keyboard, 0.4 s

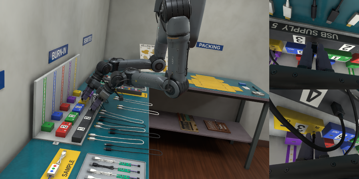R -227 546 1468, -43 86 -27, 53 0 -85, 10. L -147 545 1328, -51 86 3, -5 0 -100, 15. Base. Camera 605, 4 30 95, 99 -14 0

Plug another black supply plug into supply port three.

R> d4 f17 w2 l1 x10 L> d4 f17 s1 l1 x15
